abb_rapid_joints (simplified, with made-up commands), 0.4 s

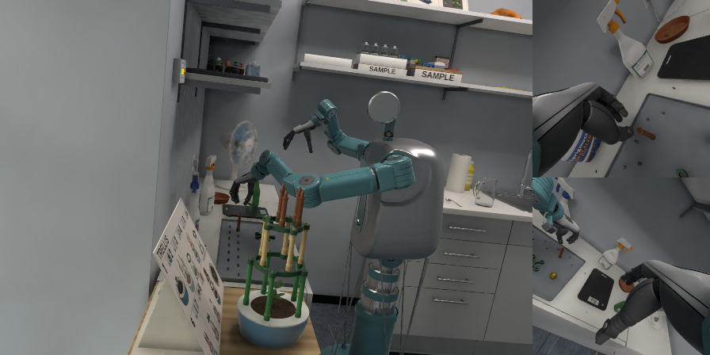R joints 86 66 -36 132 81 -107 55, 411 -290 347, 0 0 -100, 100 0 0, 96, tips 15 -12 123, 21 106 124, 4 106 125. L joints 76 6 -67 74 36 -74 43, 614 -30 135, 3 0 -100, -95 31 -3, 21, tips 15 -29 124, 21 -65 125, 4 -64 125. Torso joints 283. Base. Camera 420 1710 607, 6 -98 -20, -99 -8 12
T_ROB_R: MoveAbsJ [86.1,66.0,-36.1,131.6,80.8,-107.0,55.2], v10, fine, tool0;
T_ROB_R: g_MoveTo 96.0;
T_ROB_R: Set_thumb [15.0,-12.0,123.1];
T_ROB_R: Set_index [21.2,105.6,124.3];
T_ROB_R: Set_middle [4.0,106.3,125.3];
T_ROB_L: MoveAbsJ [76.4,5.8,-66.7,74.2,36.4,-74.1,43.4], v10, fine, tool0;
T_ROB_L: g_MoveTo 20.6;
T_ROB_L: Set_thumb [14.9,-29.0,124.4];
T_ROB_L: Set_index [20.9,-64.9,125.4];
T_ROB_L: Set_middle [4.2,-64.4,125.3];
Set_torso [282.9];
Set_base [0.0,0.0,0.0];

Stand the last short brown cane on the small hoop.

T_ROB_R: MoveAbsJ [86.0,66.1,-36.1,131.6,80.9,-107.0,55.2], v10, fine, tool0;
T_ROB_L: MoveAbsJ [71.1,5.8,-68.4,71.9,32.0,-67.8,44.3], v150, fine, tool0;
T_ROB_L: Set_thumb [14.8,-29.1,124.4];
T_ROB_L: Set_index [20.9,-65.0,125.3];
T_ROB_L: Set_middle [4.3,-65.0,124.5];
Set_base [0.0,-0.1,0.0];
